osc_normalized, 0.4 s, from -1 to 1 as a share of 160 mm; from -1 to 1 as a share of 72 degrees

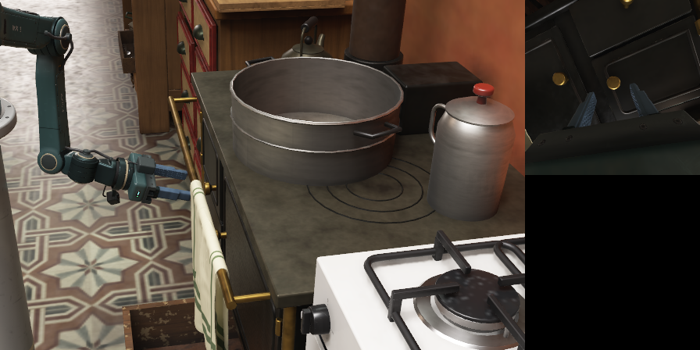R 464 -70 596, 71 -63 -32, 69 70 17, 61. Camera -604 -918 1387, 75 45 -49, 53 -85 3

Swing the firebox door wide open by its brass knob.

[0.183, -0.145, -0.086, 0.004, -0.005, 0.006, 0.13]
